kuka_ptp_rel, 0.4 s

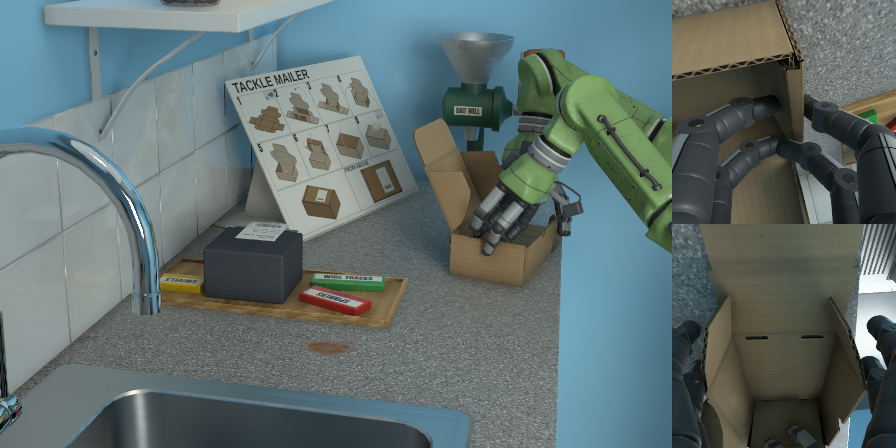R joints 3 -28 77 65 136 151 -56, 449 -147 43, 1 29 -96, -100 4 0, 126, tips 18 -73 147, 18 73 146, -18 73 146, -18 -73 147. L joints -36 -27 57 94 115 124 62, 464 32 64, 51 8 -86, 17 97 19, 11, tips 18 16 146, 18 -11 143, -18 -8 144, -18 1 139. Torso joints 742. Base. Camera 121 1423 532, 37 -88 -30, -92 -40 1

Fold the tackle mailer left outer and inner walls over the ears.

R: PTP_REL {A1 -0.66, A2 0.21, A3 -0.55, A4 0.50, A5 0.16, A6 -0.21, A7 1.11}
R: GRIP(118.2)
R: SET_thumb({thumb_x 0.0, thumb_y 5.0, thumb_z 0.0})
R: SET_index({index_x 0.0, index_y -5.9, index_z -0.1})
R: SET_middle({middle_x 0.0, middle_y -3.7, middle_z -0.1})
R: SET_ring({ring_x 0.0, ring_y -1.2, ring_z -0.4})
L: PTP_REL {A1 -0.68, A2 -2.63, A3 -4.19, A4 6.65, A5 3.58, A6 -8.17, A7 5.14}
L: GRIP(0.0)
L: SET_thumb({thumb_x 0.0, thumb_y 1.2, thumb_z 0.8})
L: SET_index({index_x 0.0, index_y -1.2, index_z 1.4})
L: SET_middle({middle_x 0.0, middle_y -1.3, middle_z 1.4})
L: SET_ring({ring_x 0.0, ring_y 1.3, ring_z 1.0})
